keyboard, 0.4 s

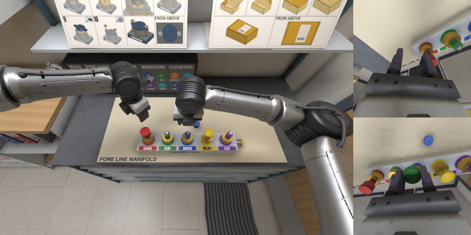R 37 453 267, 0 99 14, 100 0 0, 39. L -142 449 292, 0 100 0, 73 0 -68, 41. Base. Head 0 59. Camera 604, 0 85 52, 100 0 0

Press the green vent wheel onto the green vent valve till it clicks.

R> a60 r5 s35 x39 L> a40 f32 w13 q36
